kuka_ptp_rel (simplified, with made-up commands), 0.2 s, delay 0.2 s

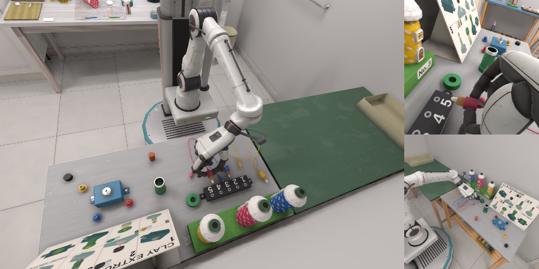R joints -6 6 104 -73 77 104, 643 -110 46, 37 -10 -92, -4 -99 10, 6, tips 25 46 154, 25 86 157, 9 62 91, -14 58 81, -31 59 74. Torso joints 154. Base. Camera 860 -307 698, -50 30 -81, 34 93 13

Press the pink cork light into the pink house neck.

PTP_REL {A1 -0.99, A2 0.04, A3 -1.95, A4 -3.25, A5 1.01, A6 -7.38}
GRIP(0.0)
SET_thumb({thumb_x -0.4, thumb_y 2.0, thumb_z -0.5})
SET_index({index_x 0.1, index_y -1.6, index_z -0.7})
